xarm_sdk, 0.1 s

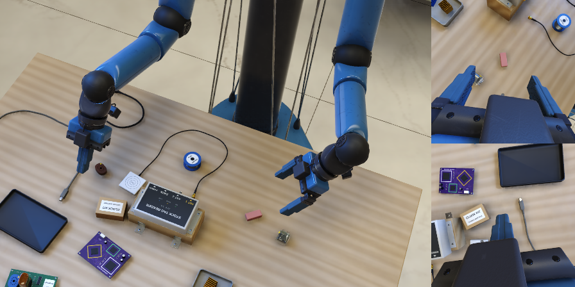R 594 -386 121, 48 -11 -87, -22 -97 0, 0. L 557 116 125, 15 -56 -82, -97 -25 -1, 94. Base. Camera 1398 35 1495, -57 -7 -82, -19 98 5
right.set_servo_cartesian([594.3, -385.5, 121.3, 179.8, -29.7, -12.8])
right.set_gripper_position(0)
left.set_servo_cartesian([557.2, 116.1, 125.4, -179.6, -35.1, -75.6])
left.set_gripper_position(850)
base.move(0.0, 0.0, 0.0)

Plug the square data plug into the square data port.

right.set_servo_cartesian([594.6, -386.3, 120.0, 179.8, -29.3, -12.7])
left.set_servo_cartesian([557.3, 116.1, 125.3, -179.6, -35.1, -75.6])
base.move(-0.1, -0.1, 0.0)
